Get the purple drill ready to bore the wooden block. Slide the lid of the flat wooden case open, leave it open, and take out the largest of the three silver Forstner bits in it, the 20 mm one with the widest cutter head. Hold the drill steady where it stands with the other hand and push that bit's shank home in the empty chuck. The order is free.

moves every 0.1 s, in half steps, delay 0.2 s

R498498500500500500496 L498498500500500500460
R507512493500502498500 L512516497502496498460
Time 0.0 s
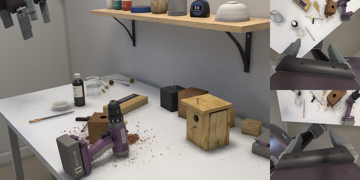C519 R407536510499593537572527436094e353440488 L400538605523594473477478405094e350437587

R520532482501504492500 L537542491508488497460
R535554469501504488500 L561568487513482493460
R545566462503506486500e529510490 L578582485515476491460e574530526
R550574456503508484500e564532475 L584588485515474489484e583544519
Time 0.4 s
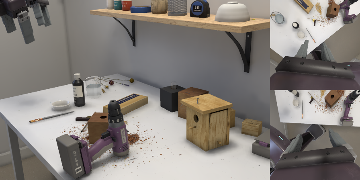C519 R410542507504593538572524434090e358442487 L408546604526594479483483403016e357438591

R552578454504508482500e571534472 L584588485515474487500e576562504
R550576456502508482500e569540470 L577588487515474485500
R546576456502508482500e561548469 L575586486515474485500
R544572456502508482500 L575584486513474483500
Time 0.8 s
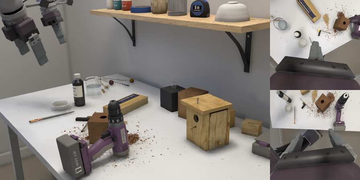C519 R421558498516590540570518431090e372450481 L426566601535593494500494400000e374451593

R546572456502510482500 L578584485512474481500
R541564463501508484500 L567574486510478481500
R528544472499506488500 L545548490507484487500
R517526483499504490500e515516491 L527528494503490490500e501550488
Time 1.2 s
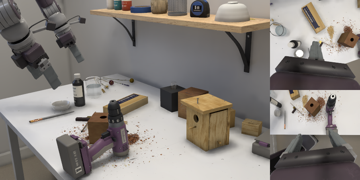C519 R431573490528587540568512428090e384461474 L442584598545589509517501402000e377475587

R513520487501504492500 L522522496503492490500
R513522487501502494500 L524524496503492490500e521532494
R515522485501502494500 L527526494503492490500
R517526485501504494500 L531530493503492490500
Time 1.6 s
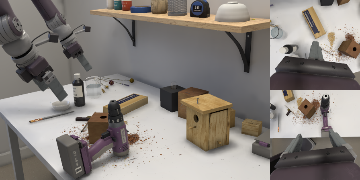C519 R434579487533586539567508426090e388466471 L448590597549586514524502403000e380484585

R528542474501506490500 L549550490505486484500
R537558465501506486500 L567572488508482481500
R541564463501506484500 L576580484506480476500
R539556465501506486500e519540484 L572572484506482476500e570588474
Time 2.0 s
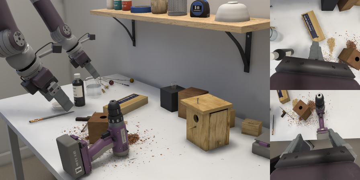C519 R440588482540583539565505424090e393476467 L458601596555581522534503406000e388497582

R526544472501506488500e515532487 L555556487504486478500e556572477
R520532480503504490500e511526489 L539540489504490482500e530564482
R509516491 L518520496
hold
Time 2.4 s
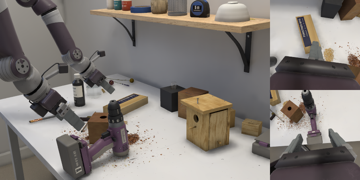C519 R447598476547579538563501422090e397487462 L471615593562572531544501410000e399513577

R498498500
hold
hold
hold
